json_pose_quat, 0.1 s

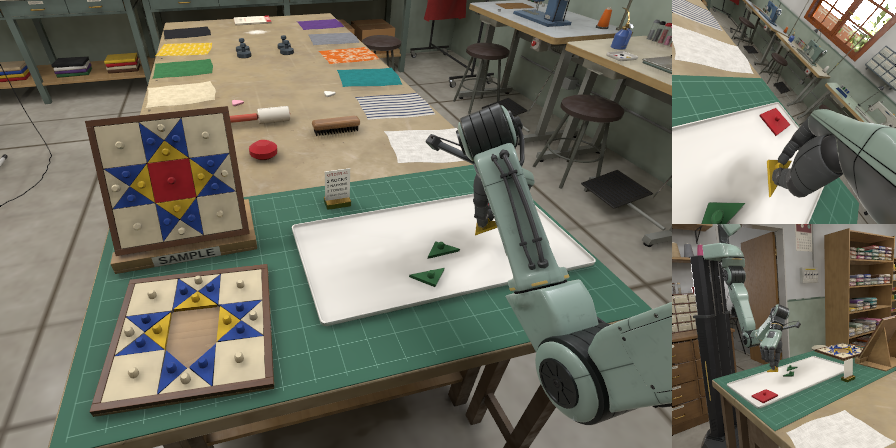R 469 -342 79, 0 0 -100, -11 -99 0, 0, tips 20 43 148, 21 71 150, 9 52 79, -14 50 71. Base. Camera 245 339 583, 53 -57 -63, -73 -69 0
{"arm": {"position": [0.469, -0.342, 0.079], "rotation": [0.001, 0.998, -0.057, 0.001], "gripper": 0.000, "thumb": [0.020, 0.043, 0.148], "index": [0.021, 0.071, 0.150], "middle": [0.009, 0.052, 0.079], "ring": [-0.014, 0.050, 0.071]}, "base": [0.000, 0.000, 0.000]}

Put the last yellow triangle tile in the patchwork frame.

{"arm": {"position": [0.481, -0.311, 0.086], "rotation": [0.001, 1.000, 0.019, 0.001], "thumb": [0.021, 0.051, 0.146], "index": [0.023, 0.064, 0.147], "middle": [0.008, 0.052, 0.078], "ring": [-0.014, 0.051, 0.069]}}
